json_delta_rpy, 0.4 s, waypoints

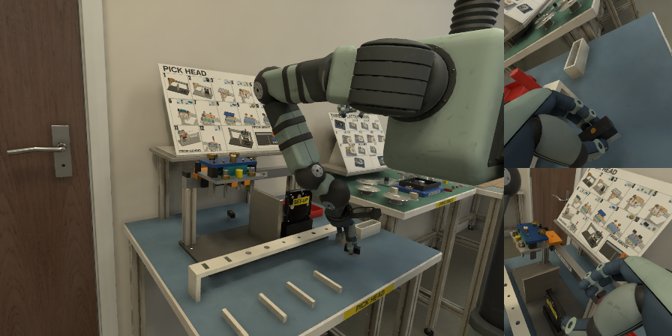R 378 -149 398, -29 50 -82, 87 50 -1, 35, tips 12 15 104, 20 63 105, 5 64 105, -9 34 55. L 236 -15 47, -21 -14 -97, -57 82 1, 11, tips 12 -28 104, 20 -51 105, 6 -52 104, -8 -34 50. Base. Camera -170 629 401, 79 -58 -21, -58 -81 5

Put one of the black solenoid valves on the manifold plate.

{"right": {"position": {"x": 0.2, "y": 1.2, "z": 0.0}, "thumb": {"thumb_x": 0.1, "thumb_y": -0.1, "thumb_z": 0.0}, "index": {"index_x": 0.0, "index_y": 0.1, "index_z": 0.0}, "middle": {"middle_x": 0.0, "middle_y": 0.4, "middle_z": 0.0}, "ring": {"ring_x": 0.0, "ring_y": 0.1, "ring_z": -0.7}}, "left": {"position": {"x": 43.8, "y": 62.6, "z": 61.4}, "rotation": {"roll": -0.1, "pitch": 0.1, "yaw": -0.1}, "grip": 0.00, "thumb": {"thumb_x": 1.5, "thumb_y": -14.7, "thumb_z": -5.1}, "index": {"index_x": -1.6, "index_y": 8.3, "index_z": -2.9}, "middle": {"middle_x": -0.7, "middle_y": 6.6, "middle_z": -2.7}, "ring": {"ring_x": 0.0, "ring_y": -1.4, "ring_z": -2.6}}, "base": {"forward": 0.0, "left": 0.1, "turn_left": 0.0}}
